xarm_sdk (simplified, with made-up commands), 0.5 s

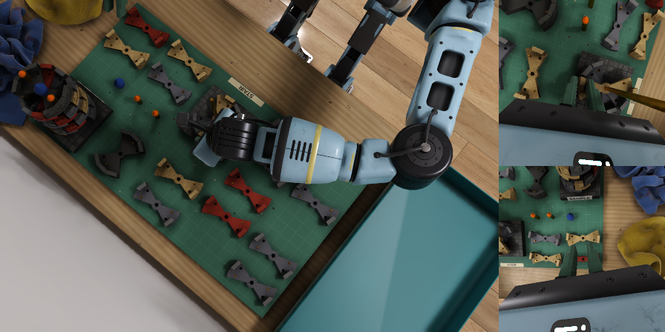R 481 -289 161, 42 9 -90, 20 -98 0, 18. L 561 10 70, 4 -45 -89, -100 -8 0, 18. Base. Camera 689 250 1080, -14 -12 -98, -63 77 -1
right.set_servo_cartesian([481.2, -288.8, 160.5, 179.9, -25.7, 11.6])
right.set_gripper_position(142)
left.set_servo_cartesian([560.9, 10.3, 70.1, -179.9, -26.7, -85.5])
left.set_gripper_position(140)
base.move(0.0, 0.0, 0.0)

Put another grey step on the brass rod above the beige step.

right.set_servo_cartesian([481.2, -288.8, 160.5, 179.9, -25.6, 11.6])
left.set_servo_cartesian([586.7, 24.8, 89.9, -179.9, -26.7, -75.0])
base.move(-0.2, -0.1, 0.0)
